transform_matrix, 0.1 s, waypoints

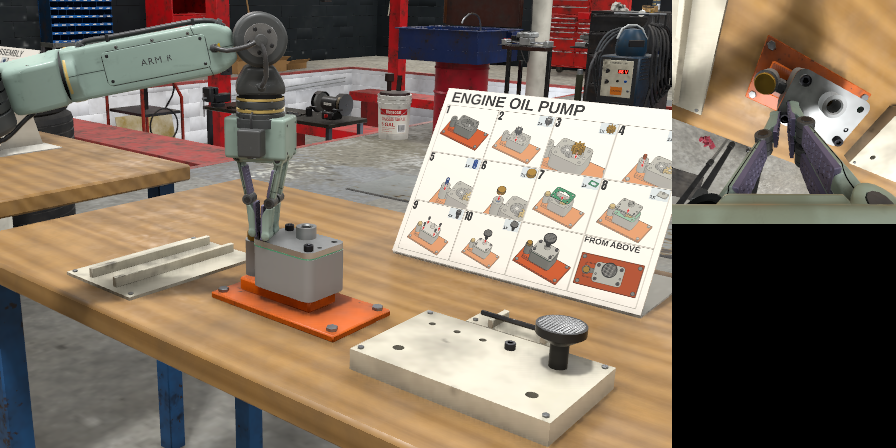R 679 276 117, 0 -1 -100, 78 -63 0, 8. Base. Camera 334 -716 420, 40 87 -28, 91 -41 1
matrix: 0.628 0.778 0.001 0.679 0.778 -0.628 -0.006 0.276 -0.004 0.005 -1.000 0.117; gripper: 0.008
base: 0.000 0.000 0.000

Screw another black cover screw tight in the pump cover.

matrix: 0.547 0.837 0.001 0.679 0.837 -0.547 -0.006 0.276 -0.004 0.004 -1.000 0.117; gripper: 0.000
